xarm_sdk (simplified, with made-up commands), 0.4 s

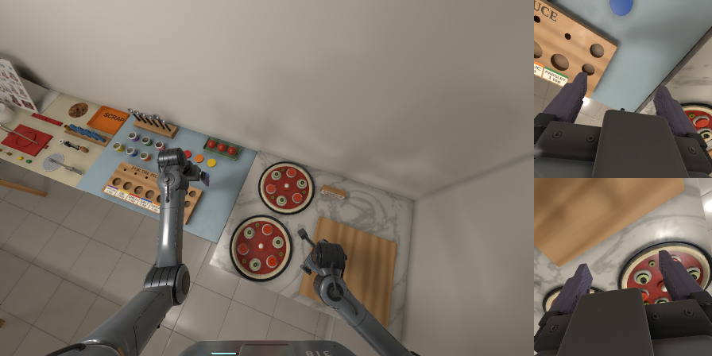R 222 -169 991, 0 0 -100, -76 65 0, 94. L 510 303 1007, 0 0 -100, 0 -100 0, 94. Base. Head 0 68. Camera 217 0 1782, 37 0 -93, 0 -100 0
right.set_servo_cartesian([221.6, -168.9, 990.8, -179.9, 0.3, -130.5])
right.set_gripper_position(850)
left.set_servo_cartesian([509.6, 302.9, 1006.7, -180.0, 0.0, 0.0])
left.set_gripper_position(850)
base.move(0.0, 0.0, 0.0)
head.move(0.0, 68.1)

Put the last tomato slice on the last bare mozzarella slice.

finish()
